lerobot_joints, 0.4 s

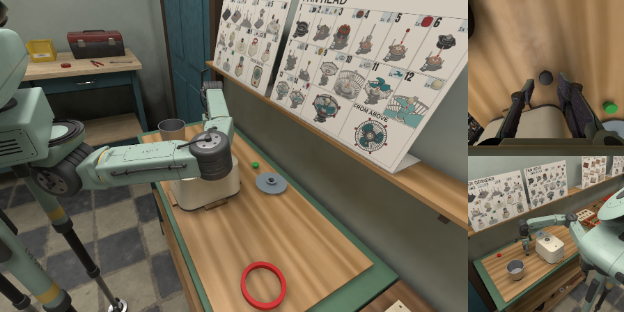R joints 33 97 -85 104 -82 93 1, 692 161 68, 0 0 -100, 94 -33 0, 43. Torso joints 620. Base. Camera 365 -591 615, 40 71 -58, 88 -47 3
{"j1.pos": 33.5, "j2.pos": 97.3, "j3.pos": -84.7, "j4.pos": 104.0, "j5.pos": -81.5, "j6.pos": 93.5, "j7.pos": 0.6, "grip.pos": 36, "t1.pos": 620.1, "forward.pos": 0.0, "left.pos": 0.0, "turn_left.pos": 0.0}

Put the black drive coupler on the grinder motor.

{"j1.pos": 33.8, "j2.pos": 96.6, "j3.pos": -85.5, "j4.pos": 104.5, "j5.pos": -82.4, "j6.pos": 92.7, "j7.pos": 0.8, "grip.pos": 36, "t1.pos": 620.0, "forward.pos": 0.0, "left.pos": -0.1, "turn_left.pos": 0.0}
